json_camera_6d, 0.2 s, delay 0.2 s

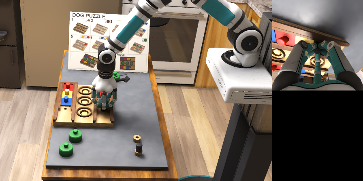R -142 61 1654, -10 83 54, -54 42 -73, 17, tips 0 -16 146, 15 -5 146, 10 13 146, -10 14 146, -16 -5 146. Base. Camera 1033, 9 -84 -54
{"arm": {"position": [-0.142, 0.061, 1.654], "rotation": [0.838, 0.362, -0.408, -0.537, 0.418, -0.733], "gripper": 0.017, "thumb": [0.000, -0.016, 0.146], "index": [0.015, -0.005, 0.146], "middle": [0.010, 0.013, 0.146], "ring": [-0.010, 0.014, 0.146], "little": [-0.016, -0.005, 0.146]}, "base": [0.000, 0.000, 0.000]}

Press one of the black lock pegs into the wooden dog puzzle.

{"arm": {"position": [-0.142, 0.061, 1.654], "rotation": [0.838, 0.363, -0.407, -0.537, 0.418, -0.733], "gripper": 0.021, "thumb": [0.000, -0.018, 0.145], "index": [0.017, -0.005, 0.146], "middle": [0.011, 0.015, 0.146], "ring": [-0.011, 0.015, 0.146], "little": [-0.017, -0.005, 0.146]}, "base": [0.000, 0.000, 0.000]}
